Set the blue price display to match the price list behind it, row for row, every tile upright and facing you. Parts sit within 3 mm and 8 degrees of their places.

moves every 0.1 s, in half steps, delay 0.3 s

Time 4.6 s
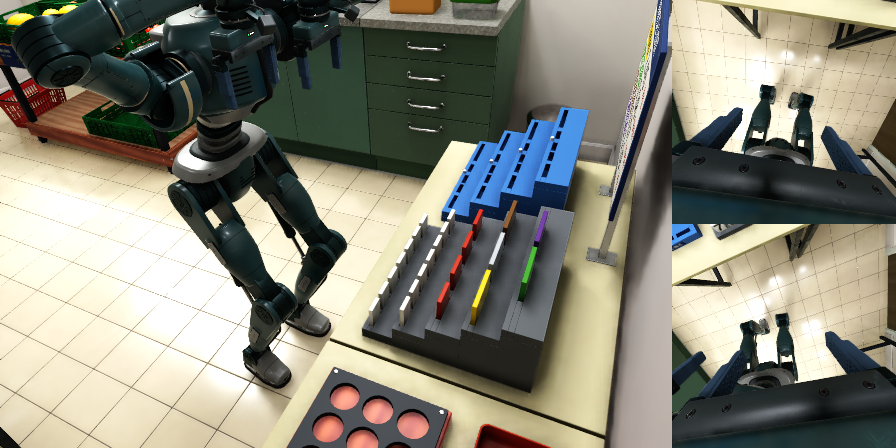C539 R448602470500600499445499417110e384561433 L478618522501600500445500417110e525579578

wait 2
R500502500e499496497 L500502500e502496501
Re500490496 Le503492499
Re501484494 Le504490500
Re501480494 Le504486500
Re501476494 Le507484499
Re502474492 Le507482499
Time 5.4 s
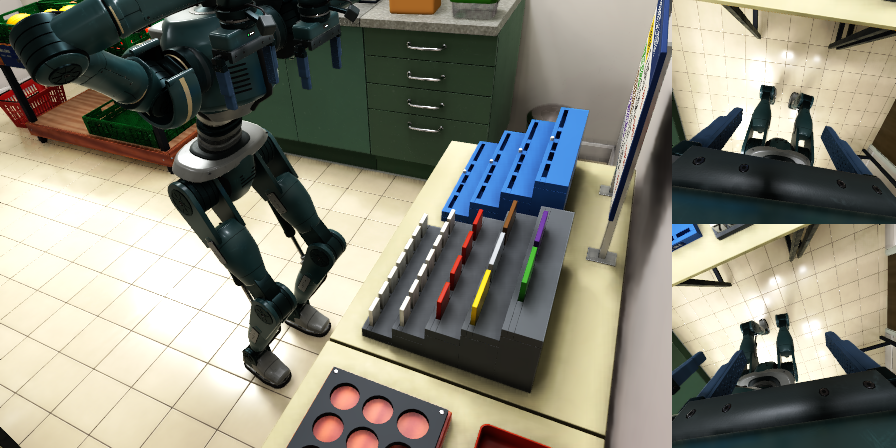C539 R448602470500600499445499417110e384560433 L478618522501600500445501417110e525578578

Re502472492 Le507480499
Re502472492 Le505480498
Re503472493 Le505482498
R500500500e503474493 Le504482500
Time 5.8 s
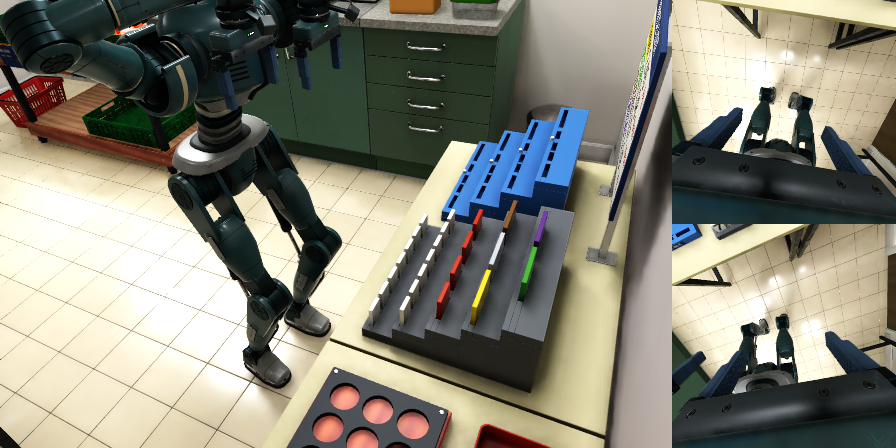C539 R448602470500600499445499417110e384555431 L478618522501600500445501417110e526575578

Re503478495 L500500500e504484500
Re503482495 Le503486499
R500498500e504484497 L500498500e503490499
Re501488498 L500498500e502494501
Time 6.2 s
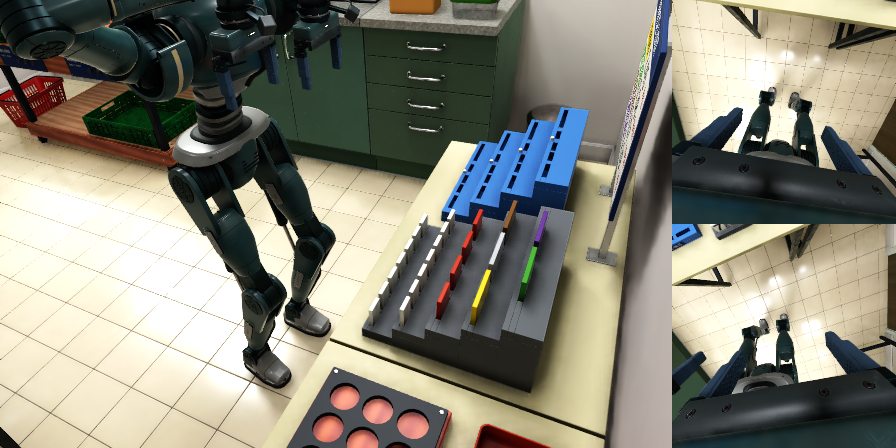C539 R448602470500600499445499417110e384549430 L478618522501600500445501417110e527570578

hold
hold
hold
hold
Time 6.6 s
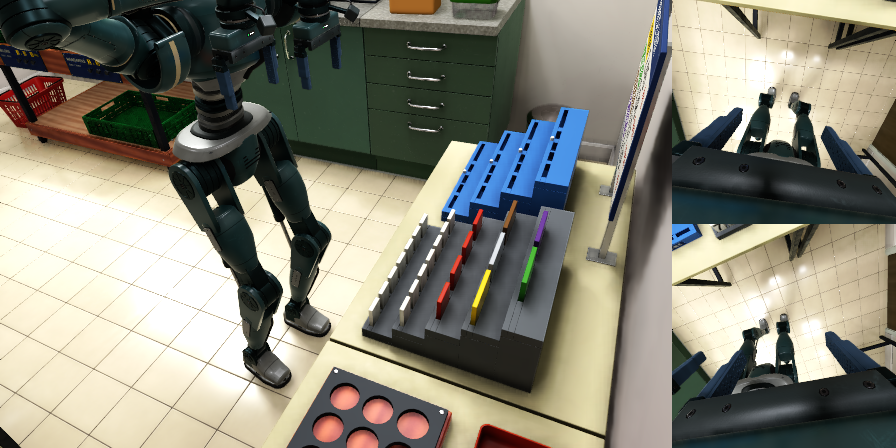C539 R448602470500600499445499417110e385545429 L478618522501600500445501417110e528568577

R489510481 L510508485500492500460
R475524461 L523520467500482500460
R464538442 L532532449500476500460
R454546431 L538538441500470500460
R451548427 L542540436500466500460
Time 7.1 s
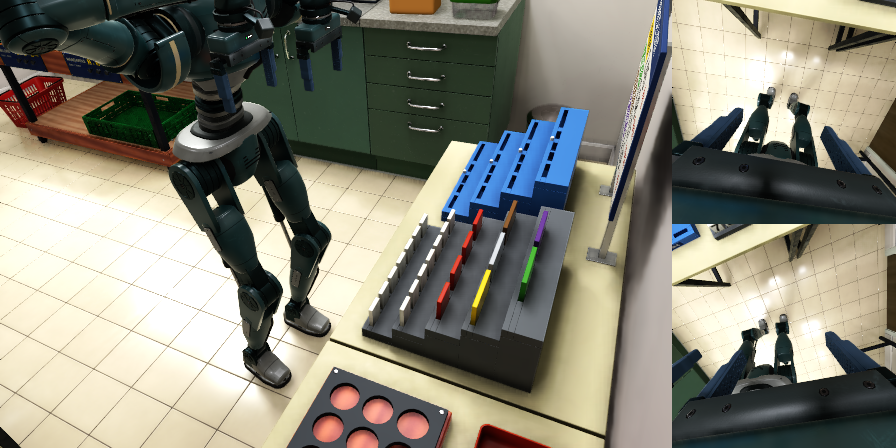C539 R446603468500600499445499417110e383547428 L480619520501600500449500414104e528569577

R449548426e422580500 L542540436500466500460
R450548425e422578509 L542542436500468500460
R453544428 L541540438498468499460
R461538439 L534534448497472501468
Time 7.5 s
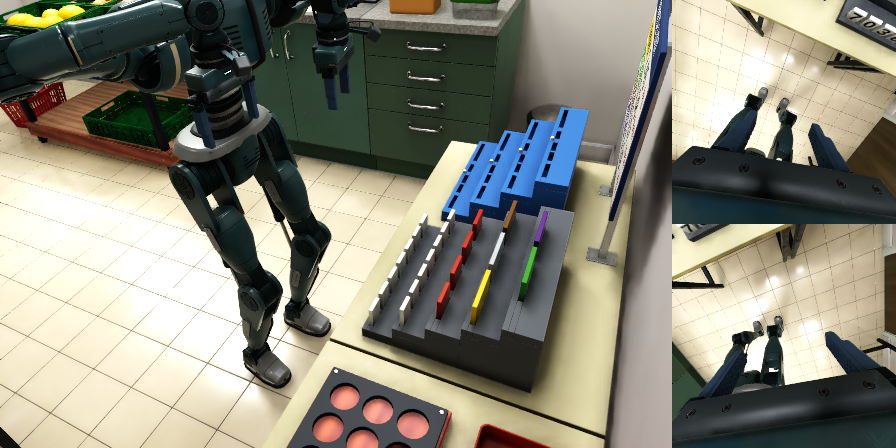C539 R436613453500600500445500417110e369562424 L488627507500600501470501405068e527573571

R469530454 L525524461497480501500
R484516474 L515512478498490499500
hold
L500500500500500500500
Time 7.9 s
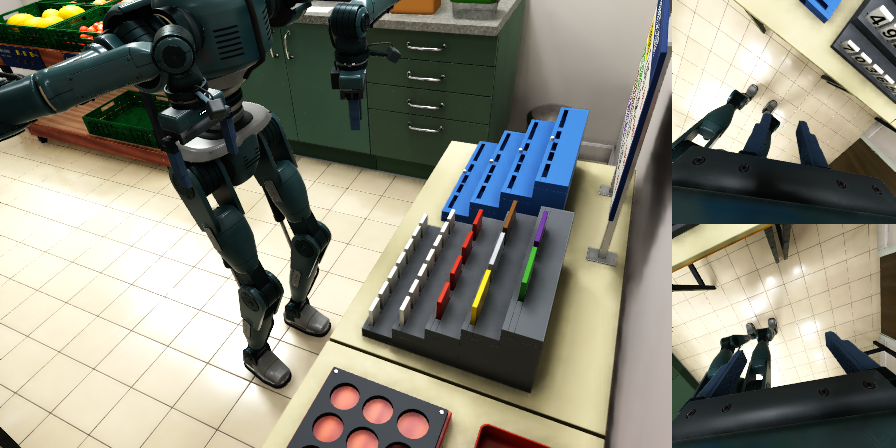C539 R427623438500600500445500417110e354579427 L496635495500600500491500400032e526578564

R500498500
hold
B503497501
B509493502
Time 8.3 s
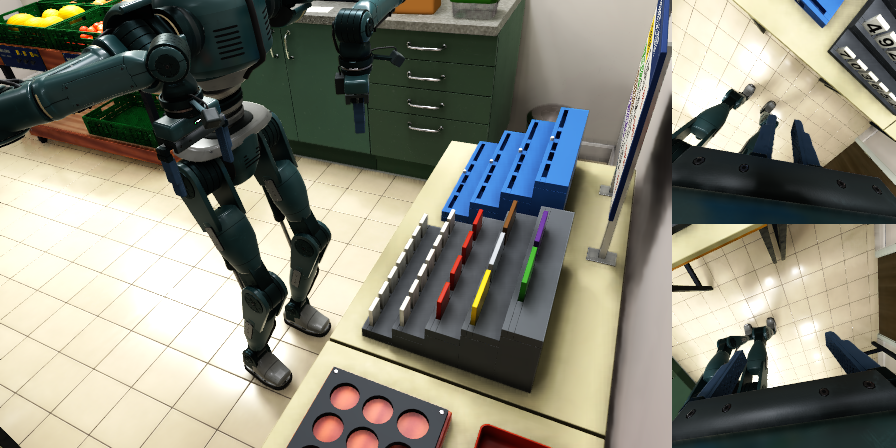C539 R426624436499600499445499417110e352582428 L497636494500600500494500400022e525579563

B516488504
B522483505
B527478506
B532474507
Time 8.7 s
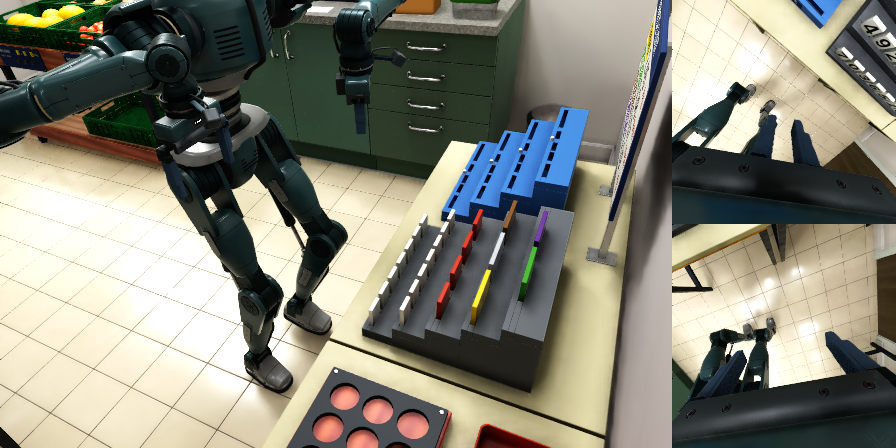C539 R427623434499600499445499416110e353582426 L498636491500600500494500400022e526579561

B536471509
B540468510
B543466510
R501502498 B544465510
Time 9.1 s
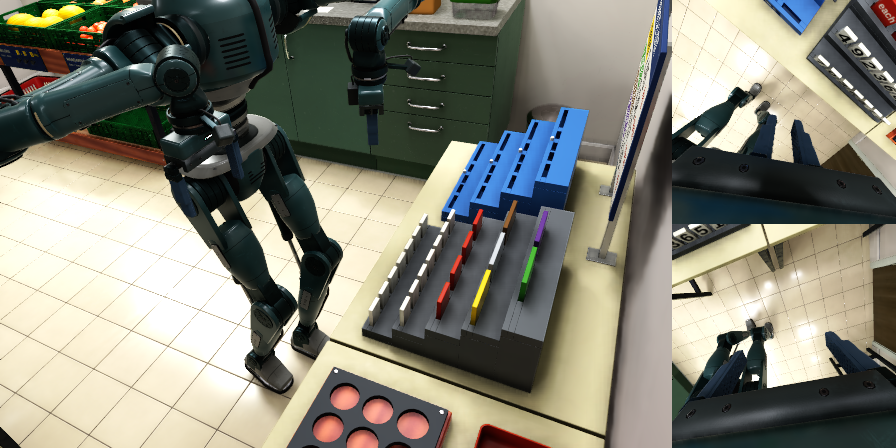C539 R434624418499600499447499415110e359582411 L505636478500600500496500400022e530579549

B545464511
B546464511
B544465510
B543466510
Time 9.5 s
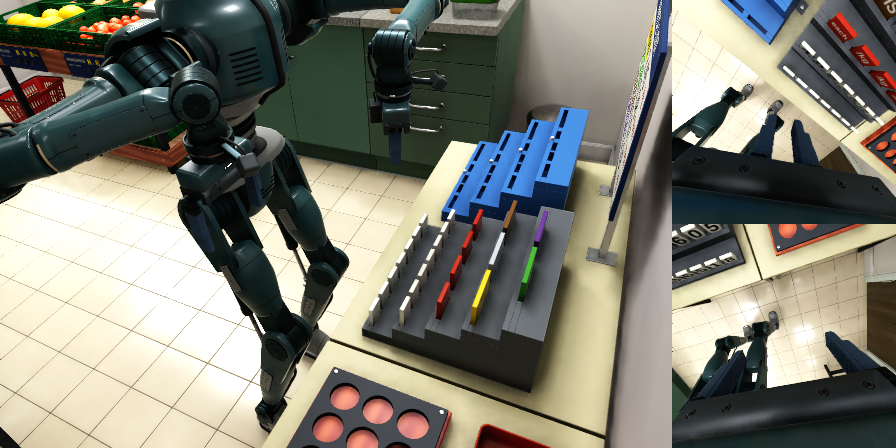C539 R446624396499600499450499414110e371582388 L514636458500600500499500400022e537579531

B540469510
B537471509
B531475507
B527478506
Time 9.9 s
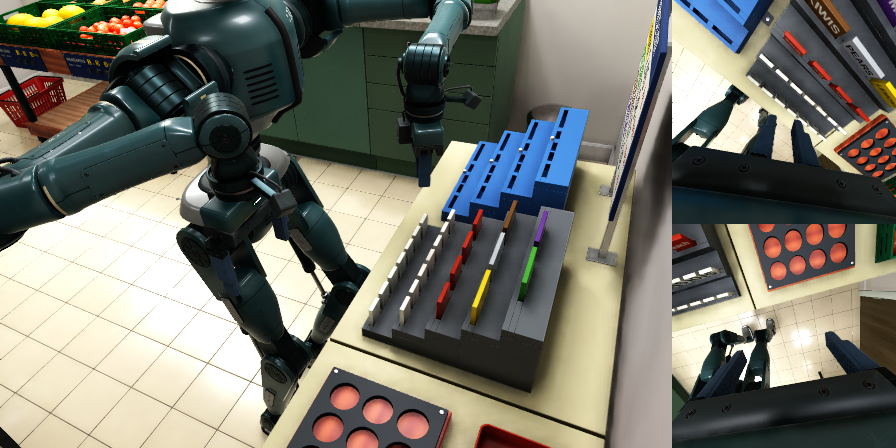C539 R459624374499600499452499412110e384582363 L525636437500600500502500400022e546579511

B521483505
B516487504
B509493503
hold
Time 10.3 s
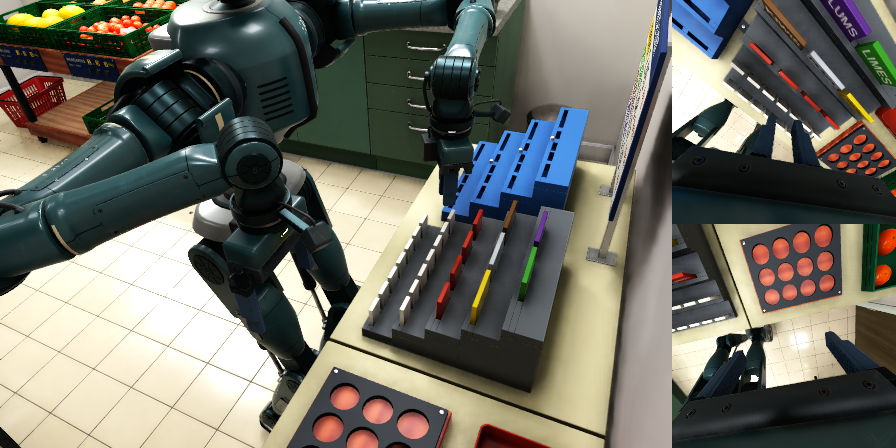C539 R468624359499600499454499411110e395582344 L533636423500600500505500400022e553579497

hold
hold
hold
hold
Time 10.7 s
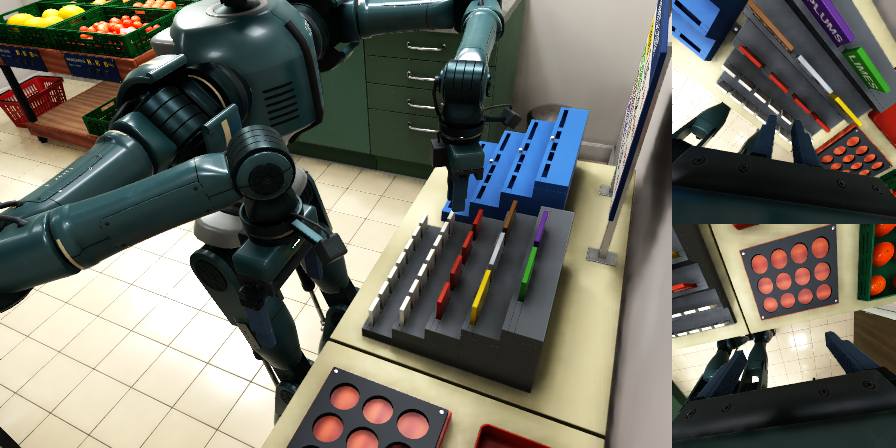C539 R471624355499600499455499411110e398582339 L535636420500600500505500400022e555579492

hold
L500500500500498500500
L501502494500490500500
L503504486500480500500
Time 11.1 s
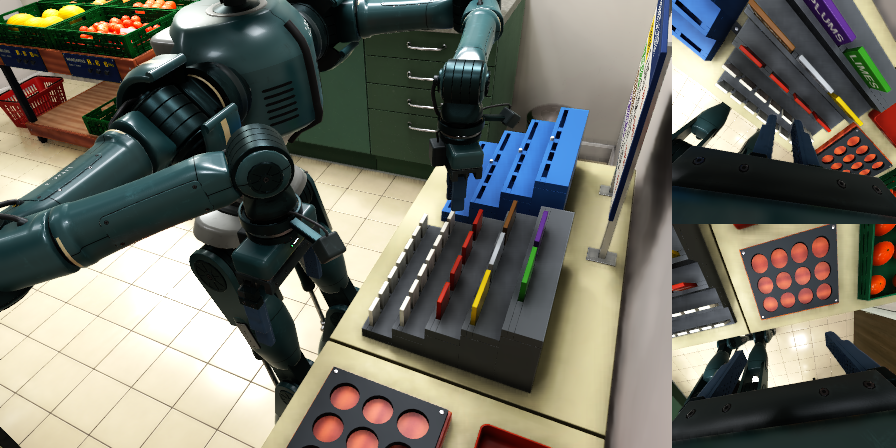C539 R470624355499600499455499411110e398582339 L535636420500600500505500400022e555579493

L504506478500472500500
L503508470500470500500
L504510464500466500500
L507512459500464500500
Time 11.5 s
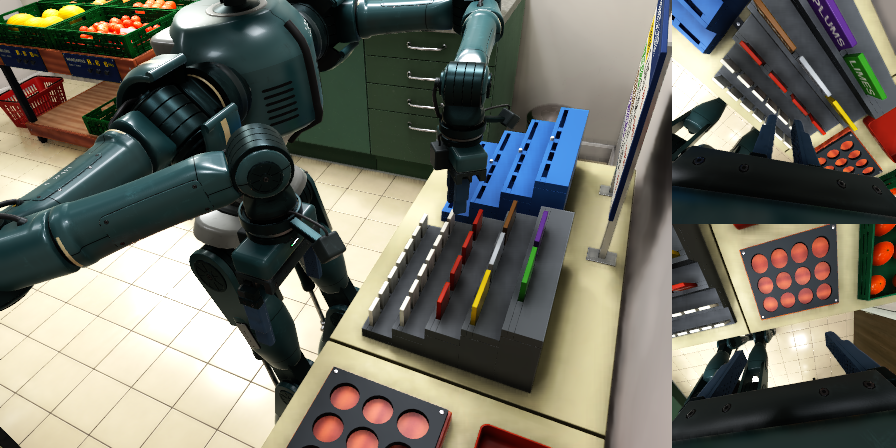C539 R470624355499600499455499411110e398582339 L536637418500600500516500401022e554579491

L509514453500464500500
L509516449500464500500
L508516446500464500500
L508516446500464500500
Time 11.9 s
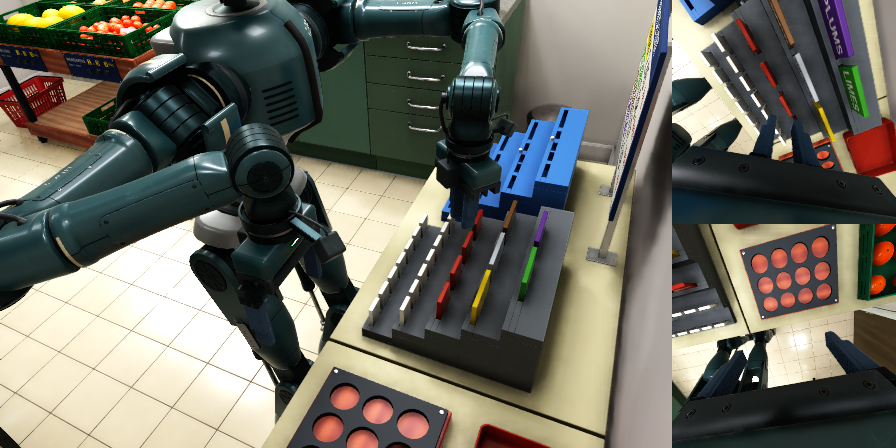C539 R470624355499600499455499411110e398582339 L537639410500600500541500409022e552580484

L507516448500464500500
L508516453498464499500
L506516461498466499500
L505516467500468500500
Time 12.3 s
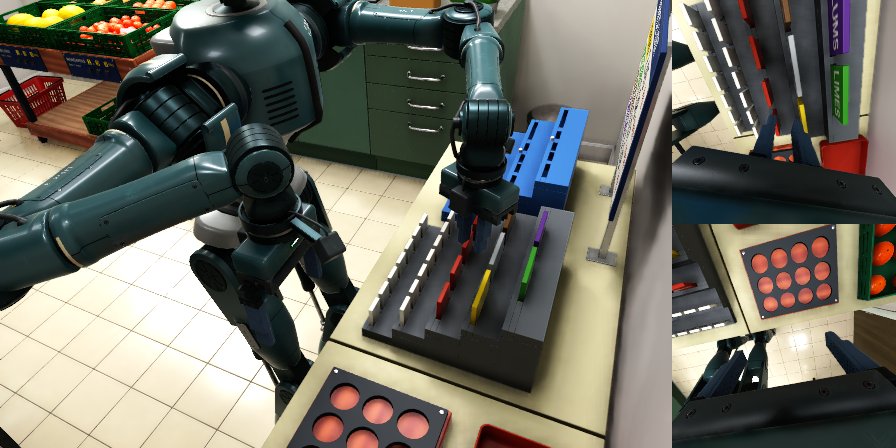C539 R470624355499600499455499411110e398582339 L539643399499600500564501423022e547583474

L504516473500472500500
L505516480501476498500
L503516488501480498500
L500514496498484499500
